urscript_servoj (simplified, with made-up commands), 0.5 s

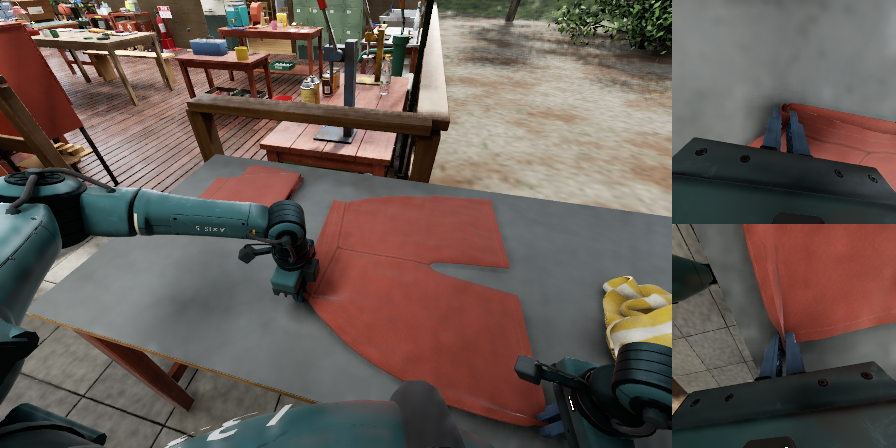R joints 38 71 -67 134 -122 81 -29, 296 -265 798, 5 -1 -100, 100 1 5, 7. L joints 76 46 -100 109 -107 73 -24, 418 183 800, 4 -1 -100, 100 1 4, 8. Torso joints 373. Base. Head 15 42. Camera 110 21 1308, 72 19 -67, 26 -97 0
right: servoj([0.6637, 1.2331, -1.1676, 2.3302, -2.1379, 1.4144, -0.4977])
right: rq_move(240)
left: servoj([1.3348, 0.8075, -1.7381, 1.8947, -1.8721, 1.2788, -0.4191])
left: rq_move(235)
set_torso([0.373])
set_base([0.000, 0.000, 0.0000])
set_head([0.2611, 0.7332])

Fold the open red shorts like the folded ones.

right: servoj([0.6897, 1.2795, -1.1345, 2.4119, -2.0800, 1.4564, -0.4724])
left: servoj([1.3730, 0.8447, -1.7157, 1.9761, -1.8424, 1.3309, -0.3900])
left: rq_move(243)
set_base([0.000, 0.000, 0.0002])
